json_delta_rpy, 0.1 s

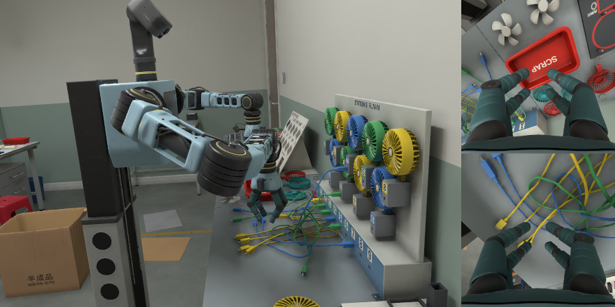R 383 -101 886, 0 0 -100, 89 -45 0, 22, tips 18 -19 131, 19 19 131, -19 19 131, -19 -19 131. L 377 320 964, 0 0 -100, 48 88 0, 26, tips 18 21 131, 19 -21 131, -19 -21 131, -19 21 131. Base. Camera 304 -1063 1288, -2 98 -22, 100 0 -7

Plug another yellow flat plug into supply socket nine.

{"right": {"position": {"x": -9.0, "y": 8.4, "z": -4.3}, "rotation": {"roll": -0.5, "pitch": 0.2, "yaw": -8.8}}}
